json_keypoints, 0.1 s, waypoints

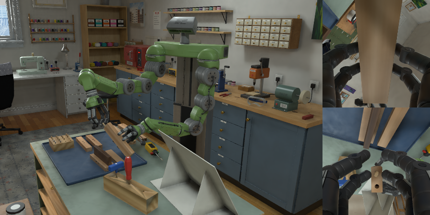R 680 -107 232, -2 35 -94, -100 -1 2, 16, tips 18 -16 147, 18 16 147, -18 16 146, -18 -16 147. L 671 14 165, 100 2 -4, 1 63 77, 42, tips 18 30 145, 18 -29 145, -18 -29 145, -18 30 145. Base. Camera 1688 1002 747, -78 -56 -28, -58 81 2
{"right": {"points": [682.8, -149.1, 343.9, 698.0, -106.6, 231.3, 662.5, -107.2, 231.9], "thumb": [18.5, -16.0, 146.7], "index": [18.4, 15.6, 146.6], "middle": [-18.4, 16.0, 146.3], "ring": [-18.4, -16.1, 146.6]}, "left": {"points": [550.6, 11.3, 169.2, 671.0, 33.6, 188.8, 670.1, -5.8, 140.7], "thumb": [18.1, 29.5, 145.0], "index": [18.4, -28.7, 144.7], "middle": [-18.4, -28.7, 144.8], "ring": [-18.4, 29.6, 145.4]}, "base": [0.0, 0.0, 0.000]}

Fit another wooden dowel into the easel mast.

{"right": {"points": [682.9, -178.0, 363.5, 698.1, -135.7, 250.9, 663.0, -136.2, 251.4], "thumb": [18.5, -15.3, 147.0], "index": [18.4, 15.6, 146.7], "middle": [-18.4, 16.9, 146.9], "ring": [-18.4, -15.5, 146.7]}, "left": {"points": [550.3, 11.3, 169.7, 670.6, 28.9, 183.9, 669.7, -1.5, 146.1], "thumb": [18.3, -16.5, 118.9], "index": [19.4, 31.1, 95.2], "middle": [-17.4, 31.6, 96.5], "ring": [-17.4, -32.0, 104.2]}, "base": [0.1, -0.4, 0.000]}
